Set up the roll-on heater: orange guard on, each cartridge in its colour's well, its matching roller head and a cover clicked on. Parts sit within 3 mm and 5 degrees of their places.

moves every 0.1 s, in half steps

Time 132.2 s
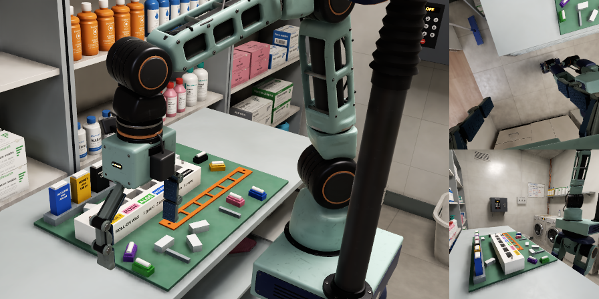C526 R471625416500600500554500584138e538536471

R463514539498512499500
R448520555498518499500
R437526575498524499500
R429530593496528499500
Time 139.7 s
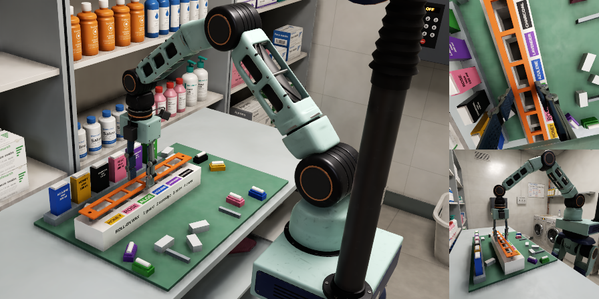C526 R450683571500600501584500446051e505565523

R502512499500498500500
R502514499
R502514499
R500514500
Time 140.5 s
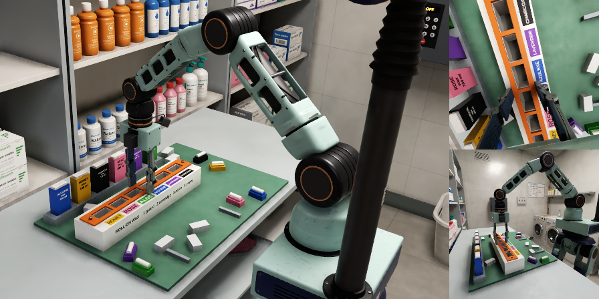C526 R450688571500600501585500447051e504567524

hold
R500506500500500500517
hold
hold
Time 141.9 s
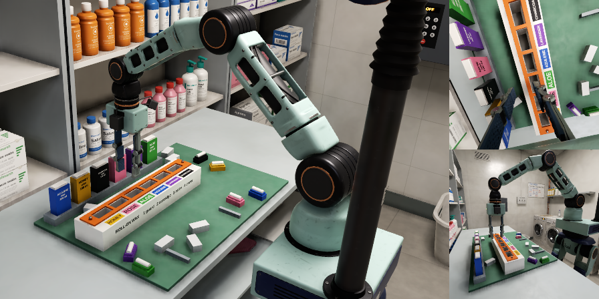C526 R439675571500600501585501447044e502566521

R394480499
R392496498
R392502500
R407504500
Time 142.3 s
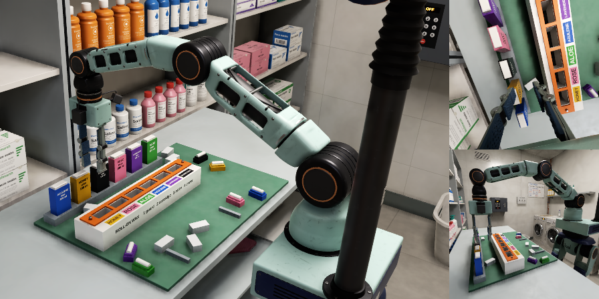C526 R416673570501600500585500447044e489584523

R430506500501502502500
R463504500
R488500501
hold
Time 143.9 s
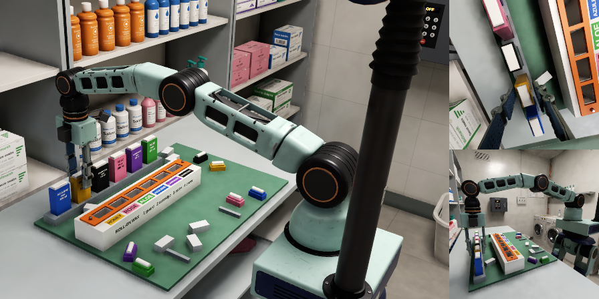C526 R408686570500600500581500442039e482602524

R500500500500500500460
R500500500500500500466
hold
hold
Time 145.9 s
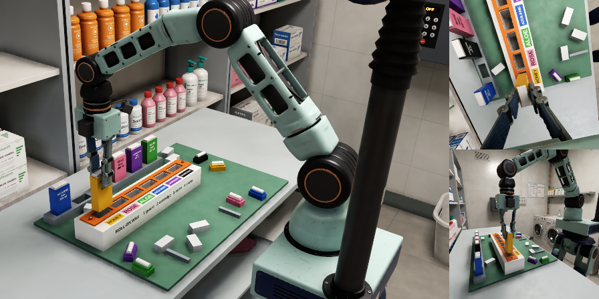C526 R430667538501600500584499446024e501558505

R500508500
R499514498502500501500
R499518498
R502516499
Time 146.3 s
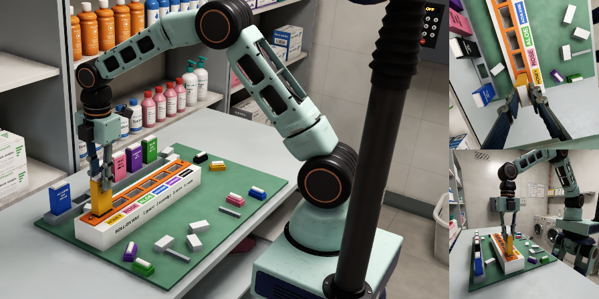C526 R430669538500600501584500446024e500558505

R501516502
R501516502
R500520500
R500522500
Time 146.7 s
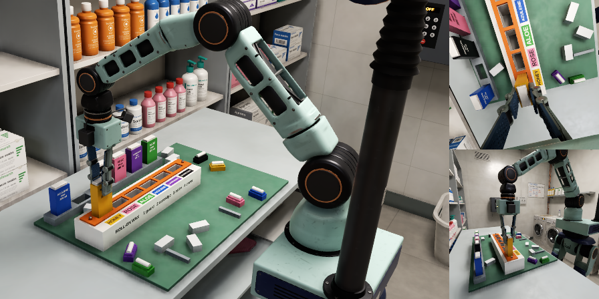C526 R430672538500600501584501446024e499560505

R500522500
hold
hold
hold
R502536501
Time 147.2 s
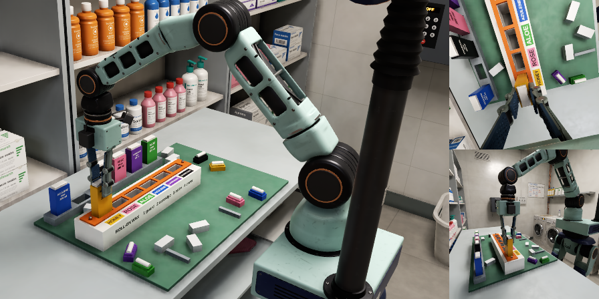C526 R430673538500600501584501446024e499560505

R502556501
R500562500
R500556500
R502550499
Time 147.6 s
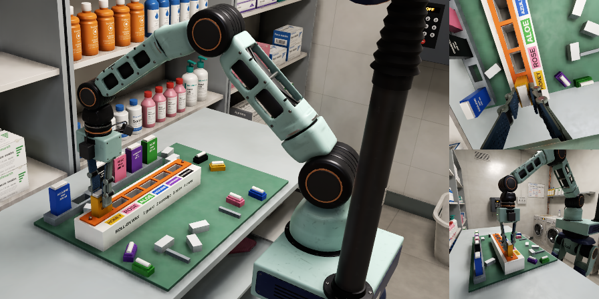C526 R430682538500600501584501446024e496563507

R502546499
R502534499
R502534499
hold
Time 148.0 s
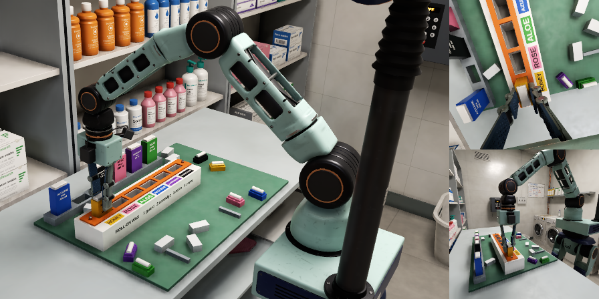C526 R430683538499600501584501446024e495564507

hold
R502522499
R502514499499500498519
R502510499
hold
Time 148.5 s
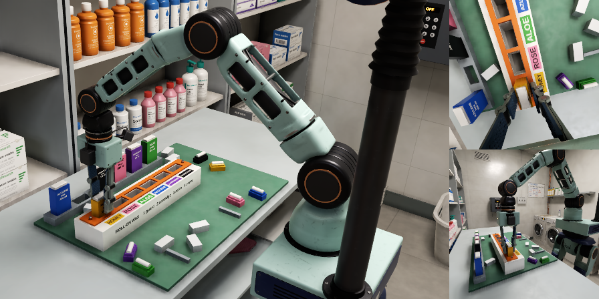C526 R430685538500600500584500446037e495565507

hold
hold
hold
R500476500
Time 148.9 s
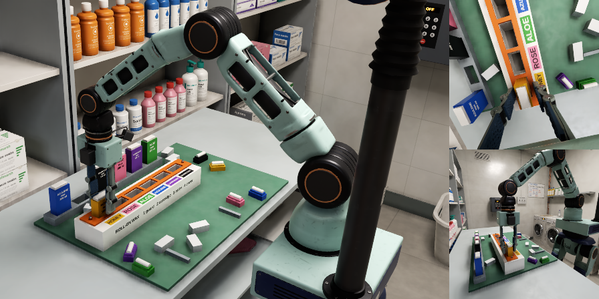C526 R430685538500600500584500446043e495565507

R500450500
R498434501
R493438504
R471460514
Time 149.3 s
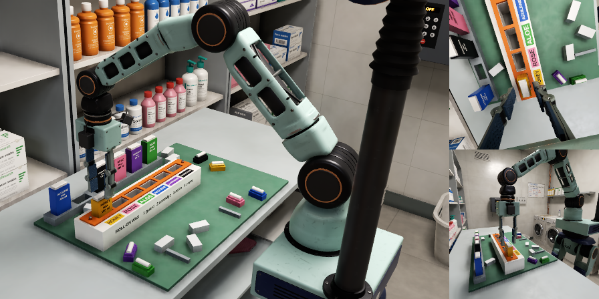C526 R430672539500600500584500446043e499560505

R445484527
R425506538
R416514543
R416516543
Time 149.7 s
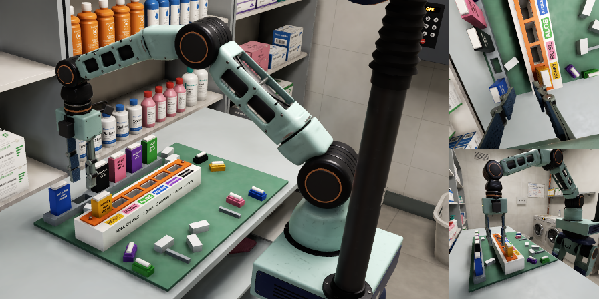C526 R415671546501600500584499446043e489573510

R418514542
R429512537501498502500
R446508529
R469502516
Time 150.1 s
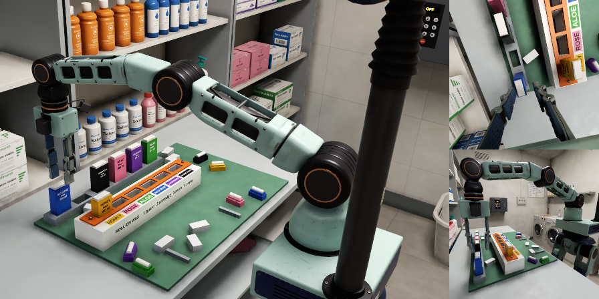C526 R400674553501600500585499447043e478598516

R487500506
hold
hold
hold
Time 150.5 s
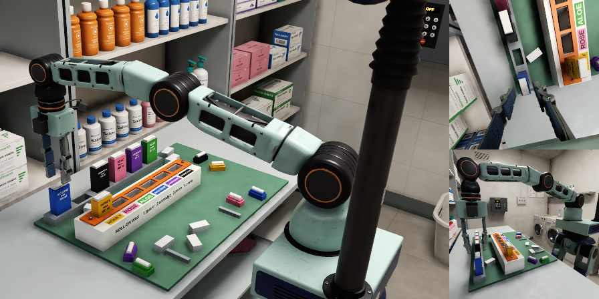C526 R398674554500600500585500447043e477602516

hold
hold
R498498501
hold
hold
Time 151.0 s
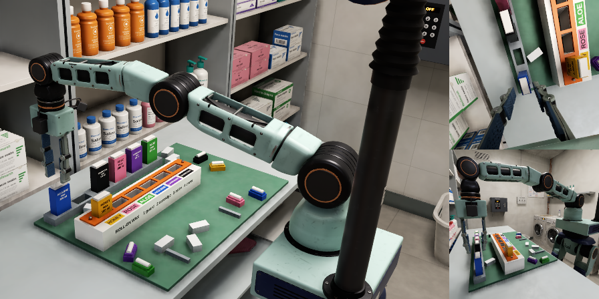C526 R398673554500600500585500447043e477602516

hold
R502522499500504500500
R502544499
R500552500500504500500
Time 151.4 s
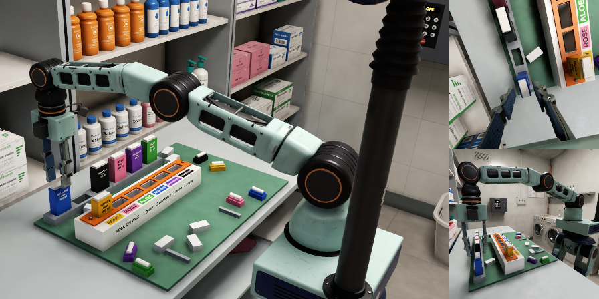C526 R398678554500600500584500446043e477602516

R500548500500502500500
R500536500
R500522500
hold
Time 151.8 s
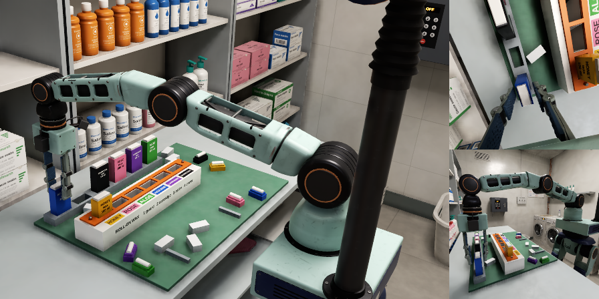C526 R398686554500600500583500445043e477605517

R500502500
hold
R500500500500500500460
R500500500500500500460
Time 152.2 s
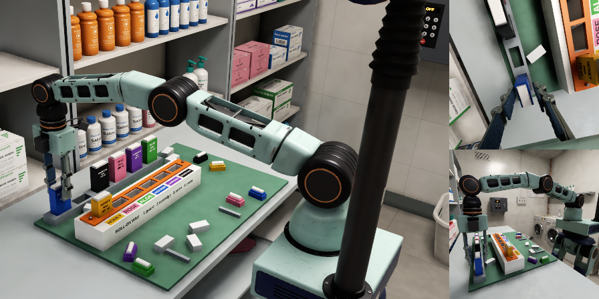C526 R398686554500600500583500445040e477605517

R500500500500500500460
hold
hold
hold
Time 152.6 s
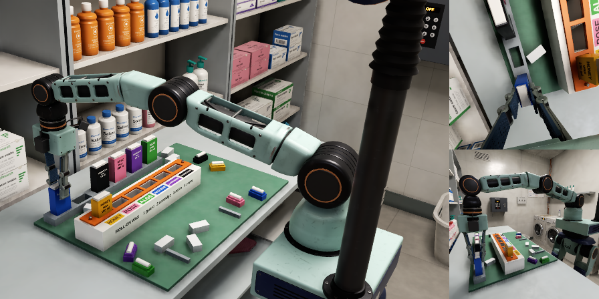C526 R398686554500600500583500445024e477605517

hold
hold
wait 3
R501502498
hold
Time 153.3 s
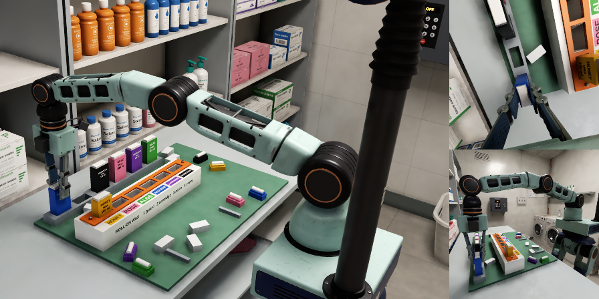C526 R398686554500600500583500445024e477604516

hold
hold
R500476500
R502450499
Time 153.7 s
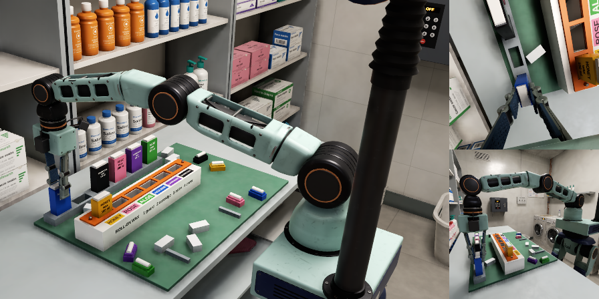C526 R398685554500600500583500445024e477604516

R507434504
R521440509
R545454521
R570466531
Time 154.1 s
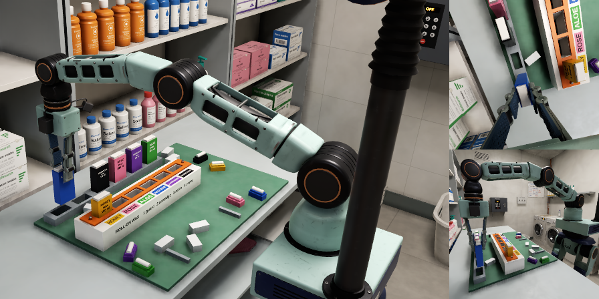C526 R403673556500600500583500445024e481592516

R586474535500498500500e558406516
R590476536
R590480536
R590484536
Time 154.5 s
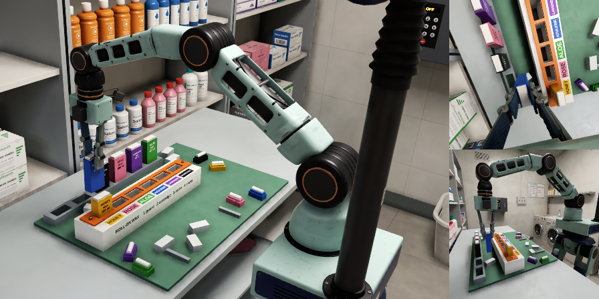C526 R420668563499600500584501446024e494573519

R590488536
R590488536499498498500
R590490536
R588494537
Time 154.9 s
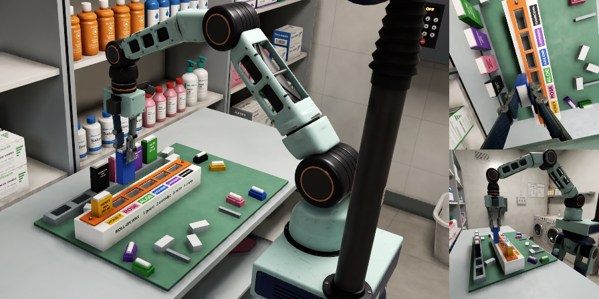C526 R442665572500600500584501446024e505563520

R575504532
R556510523
R528506511
R509502502
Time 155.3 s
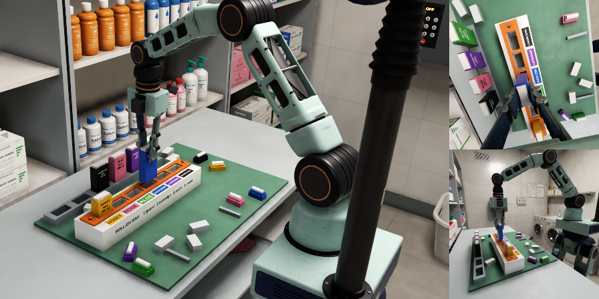C526 R455667578500600500584500446024e511559522

R500500500
hold
hold
R499506498
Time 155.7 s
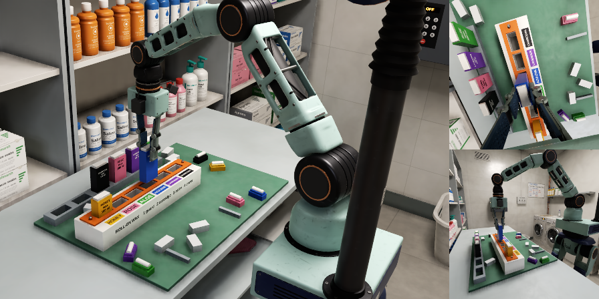C526 R455667578500600500584500446024e511559522

R499514498
R499518498
R500516500
R500516500
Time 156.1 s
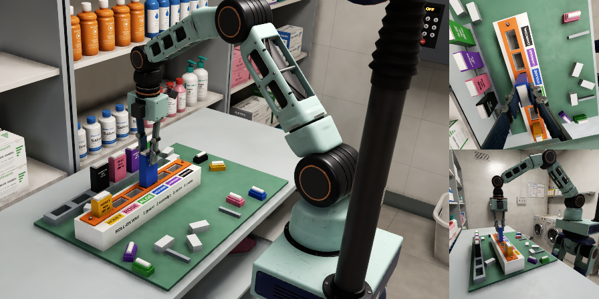C526 R455670577500600500584500446024e510560523

R500516500
R500520500
R500522500
hold
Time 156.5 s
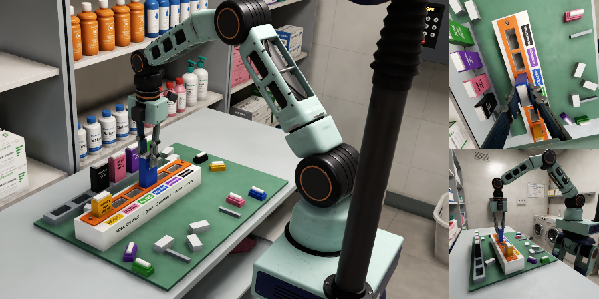C526 R455672577500600501584501446024e510561523

R500520500
hold
hold
R502534499
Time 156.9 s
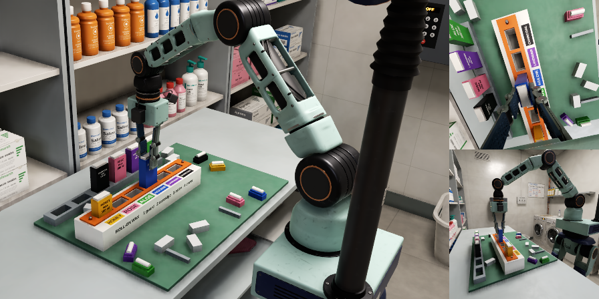C526 R454673577500600500584500446024e509562523

R502554499
R500562500
R500558500
R502552499
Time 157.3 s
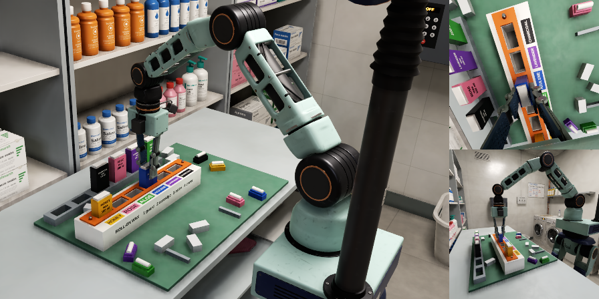C526 R454682578500600500584500446024e507565526

R502544499
R499534498
hold
hold
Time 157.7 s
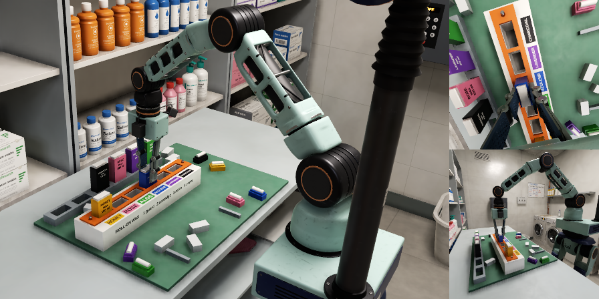C526 R455683578500600501584501446024e506566526

R502522499
R502514499499498498519
R501510498
hold
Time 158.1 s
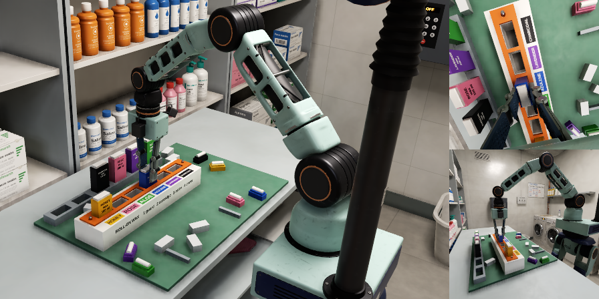C526 R455683578500600501584500446024e507566526

hold
hold
hold
hold
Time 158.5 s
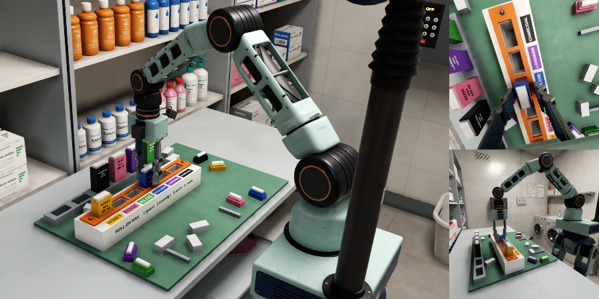C526 R455685577501600500585500447043e506566526

hold
hold
hold
R501474502
R499448502
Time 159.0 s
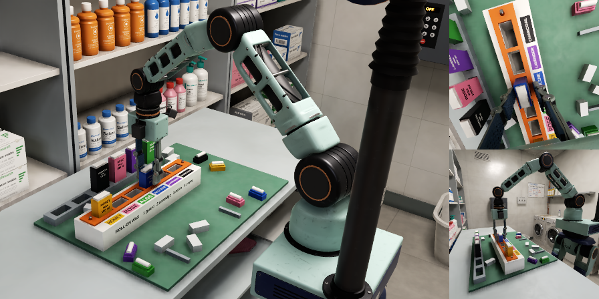C526 R455683577501600500585500447043e507565525

R496434501
R490438501
R463462510
R436488517e470538518
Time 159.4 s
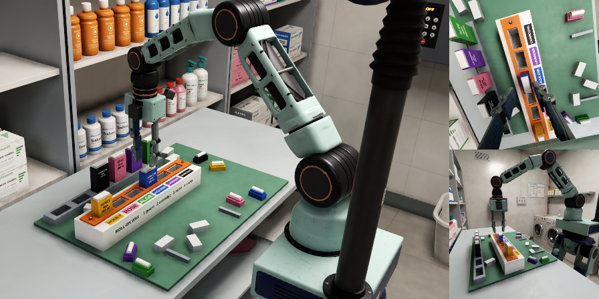C526 R451670578500600501585500447043e508563523

R414506521
R407512523
R405516523
R407516523
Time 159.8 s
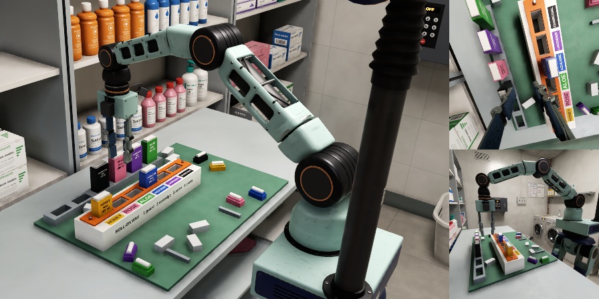C526 R432672583501600500585499447043e496580529

R421510521
R440506516
R467502509
R486500504
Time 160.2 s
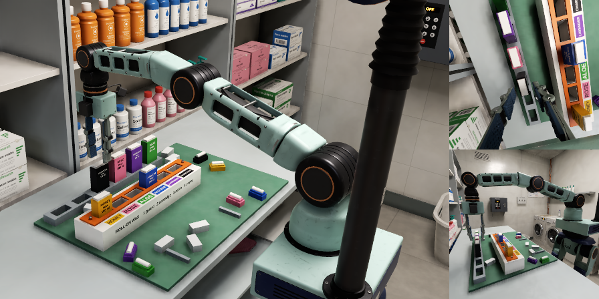C526 R419674586502600500585499447043e487602532

hold
hold
hold
hold
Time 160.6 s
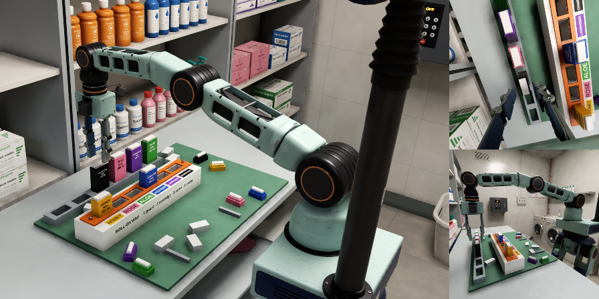C526 R418674586501600500585500447043e487602532

hold
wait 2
R500520500500504500500
R500542500498506501500
R502554499498504501500
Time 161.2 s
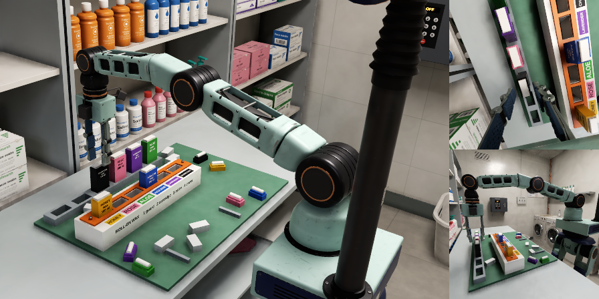C526 R418678586501600500584499445043e487603532

R500550500
R500536500
R500522500
R500510500
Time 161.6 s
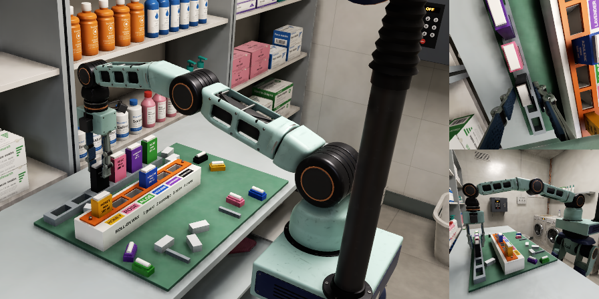C526 R418686586500600499583499445043e487605533

hold
R500500500
R500500500500500500460
R500500500500500500460
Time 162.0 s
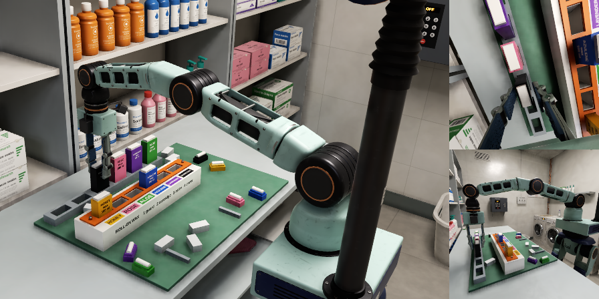C526 R418687586500600500583500445037e487605533

R500500500500500500460
R500500500500500500468
hold
hold
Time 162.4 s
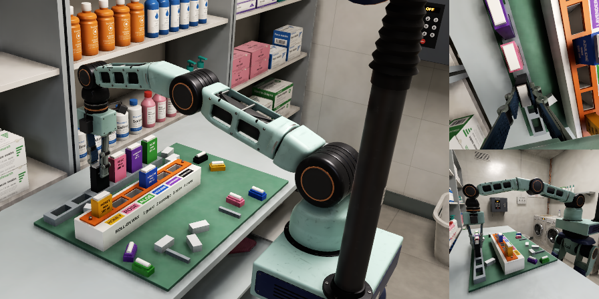C526 R418687586500600500583500445024e487605533

hold
hold
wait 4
R500472500
R502444499
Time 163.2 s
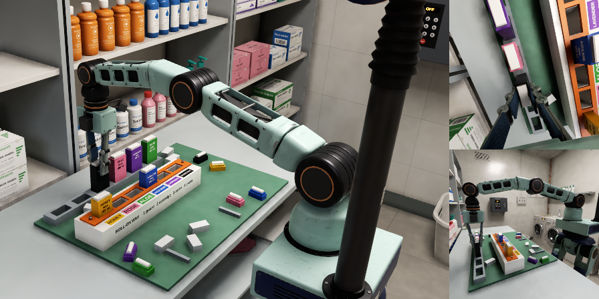C526 R418683586500600500583500445024e487604533

R513436494
R531448492
R560458501
R588466512500498500500
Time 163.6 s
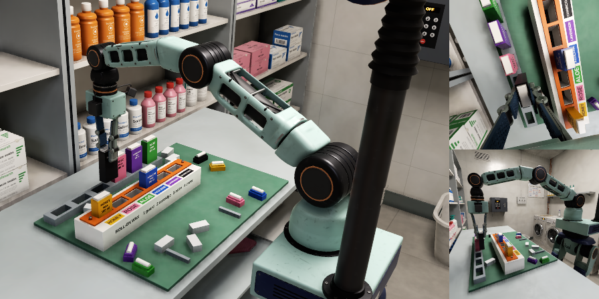C526 R428672586500600500583500445024e492588531

R602474525
R600480534
R596486541
R595488545499498498500
